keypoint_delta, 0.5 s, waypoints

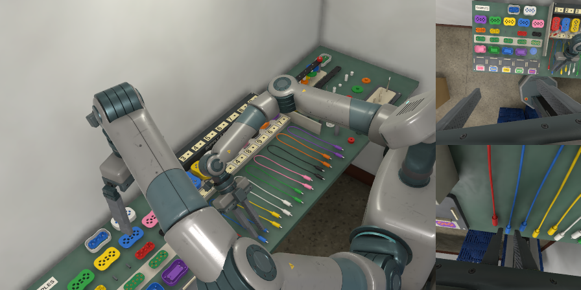R 44 1229 847, 50 75 -43, 65 0 76, 24. L -197 743 588, 0 100 0, 48 0 88, 128. Base. Camera 1264, -5 70 71, 100 7 0

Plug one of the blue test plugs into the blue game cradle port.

R507525493509489493509489493 L500500500500500500500500500 B500500500
